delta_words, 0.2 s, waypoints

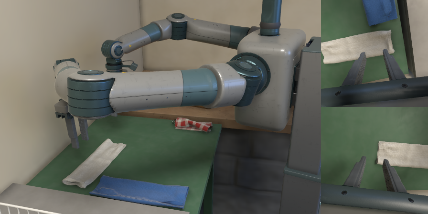R -201 547 1251, -2 100 -4, -40 -4 -91, 44. L -302 546 1004, 2 100 4, -41 4 -91, 44. Base. Camera 694, -2 39 92, 100 4 0

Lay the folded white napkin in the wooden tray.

R right 0 tipaway 0 L right 0 tipaway 0 B500500522
